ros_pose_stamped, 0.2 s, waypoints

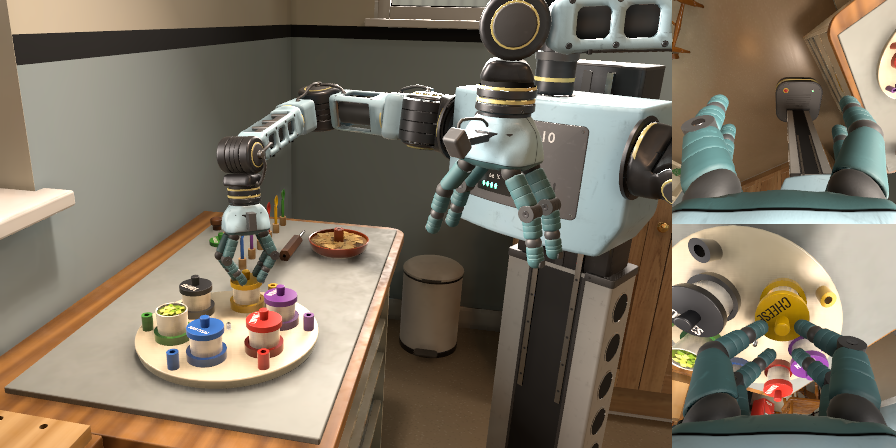R 387 -371 105, 5 14 -99, -94 35 0, 26, tips 18 -24 130, 19 18 130, -19 17 131, -19 -17 130. L 411 140 335, 0 0 -100, 0 -100 0, 112, tips 19 66 131, 19 -66 131, -19 -66 131, -19 66 131. Base. Camera 964 482 561, -64 -69 -33, -74 67 2
right_pose: {position: {x: 0.3875, y: -0.3714, z: 0.1050}, orientation: {x: -0.571, y: 0.818, z: 0.043, w: 0.063}}
right_gripper: {position: 0.0258}
right_thumb: {thumb_x: 0.0182, thumb_y: -0.0238, thumb_z: 0.1297}
right_index: {index_x: 0.0186, index_y: 0.0182, index_z: 0.1295}
right_middle: {middle_x: -0.0186, middle_y: 0.0167, middle_z: 0.1306}
right_ring: {ring_x: -0.0186, ring_y: -0.0170, ring_z: 0.1304}
left_pose: {position: {x: 0.4107, y: 0.1395, z: 0.3351}, orientation: {x: -1.000, y: 0.000, z: 0.001, w: 0.001}}
left_gripper: {position: 0.1117}
left_thumb: {thumb_x: 0.0186, thumb_y: 0.0661, thumb_z: 0.1310}
left_index: {index_x: 0.0186, index_y: -0.0661, index_z: 0.1310}
left_middle: {middle_x: -0.0186, middle_y: -0.0661, middle_z: 0.1310}
left_ring: {ring_x: -0.0186, ring_y: 0.0661, ring_z: 0.1310}
base: {forward: 0.0000, left: 0.0000, turn_left: 0.000}

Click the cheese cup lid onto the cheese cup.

right_pose: {position: {x: 0.3871, y: -0.3721, z: 0.1161}, orientation: {x: -0.570, y: 0.818, z: 0.044, w: 0.062}}
right_gripper: {position: 0.0534}
right_thumb: {thumb_x: 0.0192, thumb_y: -0.0378, thumb_z: 0.1307}
right_index: {index_x: 0.0186, index_y: 0.0342, index_z: 0.1305}
right_middle: {middle_x: -0.0186, middle_y: 0.0256, middle_z: 0.1312}
right_ring: {ring_x: -0.0186, ring_y: -0.0260, ring_z: 0.1304}
left_pose: {position: {x: 0.4111, y: 0.1395, z: 0.3347}, orientation: {x: -1.000, y: 0.000, z: 0.001, w: 0.001}}
base: {forward: 0.0000, left: 0.0001, turn_left: 0.000}
